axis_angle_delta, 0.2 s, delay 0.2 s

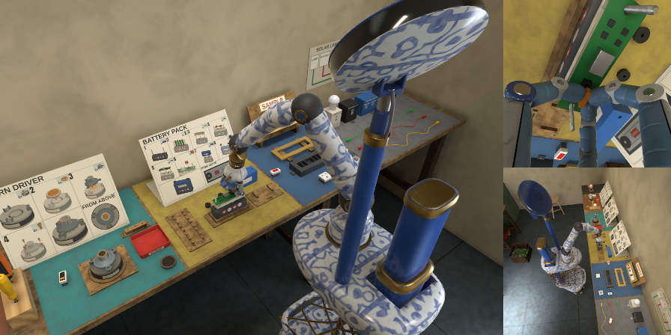R 498 199 102, 14 5 -99, 99 -4 14, 2, tips 0 -11 132, 5 7 130, -6 6 131. Base. Camera -491 800 1138, 64 -45 -62, -57 -82 0

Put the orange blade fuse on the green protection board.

position: 0.0 -0.1 0.0; rotation: 0.73 0.63 0.26 7.7; gripper: 0.0; thumb: 0.0 0.8 -0.4; index: -0.7 -0.7 -0.6; middle: 0.7 -0.6 -0.6
base: 0.0 0.0 0.0
